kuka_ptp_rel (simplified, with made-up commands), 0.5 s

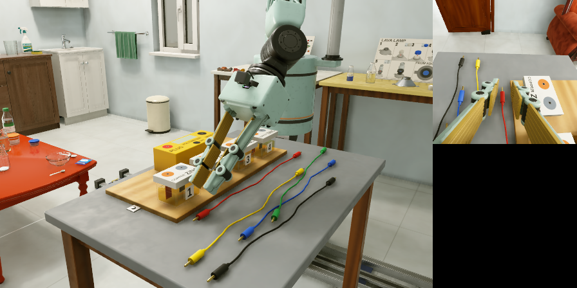R joints -26 59 91 71 -25 -42, 1035 335 84, 70 -11 -71, -16 -99 0, 30. Torso joints 160. Camera 1572 746 388, -77 -55 -32, -59 81 0

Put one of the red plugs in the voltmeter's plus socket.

PTP_REL {A1 -0.39, A2 3.17, A3 -1.84, A4 0.44, A5 -1.57, A6 1.82}
GRIP(20.7)
